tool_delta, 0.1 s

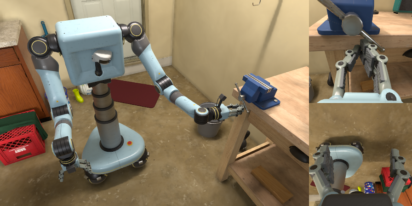R -371 852 519, -4 100 7, -91 0 -41, 104. L 445 665 781, 96 0 27, 27 -1 -96, 0. Camera 1539, 0 63 78, 100 1 0

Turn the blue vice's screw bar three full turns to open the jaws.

R502501501500500500500 L536538503499499501501
